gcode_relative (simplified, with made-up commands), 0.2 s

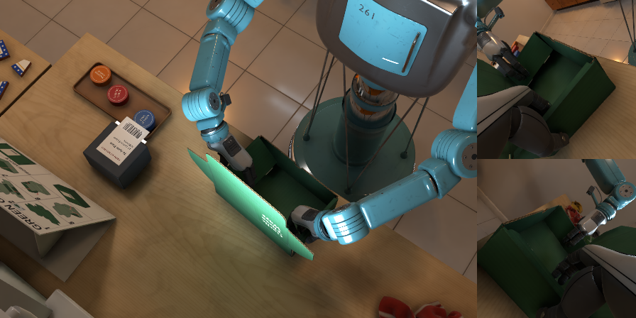R 563 -103 52, 21 5 -98, 9 99 7, 51, tips 15 14 124, 22 80 125, 4 79 125. L 581 116 33, 18 13 -98, 10 98 15, 5, tips 15 -38 124, 21 -58 125, 4 -58 125. Base. Camera 992 265 1382, -32 -27 -91, -60 80 -2

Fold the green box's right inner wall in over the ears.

T1 G91 G1 X-0.1 Y0.4 Z-1.6 A0.0 B0.0 C0.0 S49.8
T2 G91 G1 X0.0 Y0.0 Z0.0 A0.0 B0.0 C0.0 S0.0
T2 M100 (thumb) 0.0 1.8 0.9
